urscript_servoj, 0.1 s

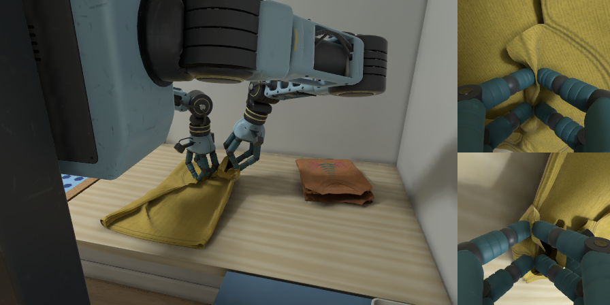R joints 74 45 -95 89 -85 61 102, 499 -143 87, -1 34 -94, -47 83 31, 0, tips 19 -9 128, 19 6 127, -19 7 128, -19 -8 128. L joints 69 -4 -97 47 -103 72 117, 519 -29 24, 1 0 -100, 46 89 0, 0, tips 19 9 128, 19 -7 127, -19 -8 128, -19 8 128. Torso joints 755. Base. Camera -325 -361 465, 89 26 -38, 27 -96 -2
servoj([1.2965, 0.7819, -1.6509, 1.5567, -1.4903, 1.0565, 1.7846]) # right
rq_move(255) # right
set_thumb([0.019, -0.009, 0.128]) # right
set_index([0.019, 0.006, 0.127]) # right
set_middle([-0.019, 0.007, 0.128]) # right
set_ring([-0.019, -0.008, 0.128]) # right
servoj([1.2073, -0.0705, -1.6858, 0.8188, -1.7951, 1.2553, 2.0388]) # left
rq_move(255) # left
set_thumb([0.019, 0.009, 0.128]) # left
set_index([0.019, -0.007, 0.127]) # left
set_middle([-0.019, -0.008, 0.128]) # left
set_ring([-0.019, 0.008, 0.128]) # left
set_torso([0.755])
set_base([0.000, 0.000, 0.0000])

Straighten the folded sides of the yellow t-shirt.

set_thumb([0.019, 0.015, 0.113]) # right
set_index([0.019, -0.027, 0.102]) # right
set_middle([-0.019, -0.028, 0.101]) # right
set_ring([-0.019, 0.026, 0.102]) # right
servoj([1.2060, -0.0764, -1.6855, 0.8086, -1.7948, 1.2543, 2.0347]) # left
set_thumb([0.019, -0.014, 0.114]) # left
set_index([0.019, 0.025, 0.103]) # left
set_middle([-0.019, 0.026, 0.102]) # left
set_ring([-0.019, -0.027, 0.102]) # left
set_base([0.000, 0.000, 0.0001])
